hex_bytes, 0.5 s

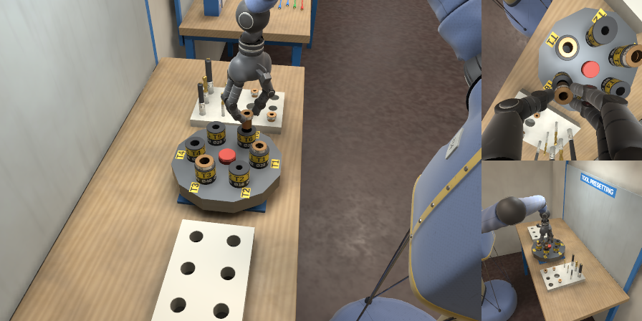R 19 622 836, -3 100 -1, -91 -3 -42, 26, tips 0 -24 176, 15 24 178, -15 25 178. Base. Camera 805, 0 70 72, 100 0 0

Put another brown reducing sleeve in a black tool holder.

81A7FF8DE7E87F7800ED7800800800800800800800800800800800800
